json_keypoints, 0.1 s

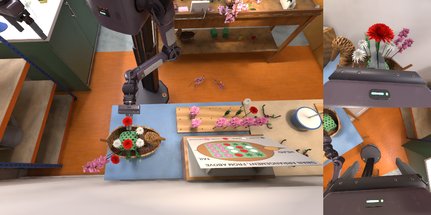R 401 -193 537, 0 0 -100, 0 -100 0, 110. L 550 247 205, 89 37 -27, 41 -90 11, 2. Base. Camera 659 493 960, -34 -16 -92, -39 92 -2
{"right": {"points": [400.7, -192.1, 656.6, 400.9, -127.7, 536.3, 400.9, -257.7, 536.9]}, "left": {"points": [443.7, 202.2, 237.7, 554.7, 236.7, 206.0, 545.5, 257.0, 203.6]}, "base": [0.0, 0.0, 0.000]}

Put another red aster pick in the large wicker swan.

{"right": {"points": [401.5, -191.8, 656.2, 401.7, -127.4, 535.9, 401.6, -257.4, 536.6]}, "left": {"points": [457.5, 208.1, 231.9, 568.2, 243.2, 199.9, 559.8, 261.7, 197.7]}, "base": [0.1, 0.0, 0.000]}
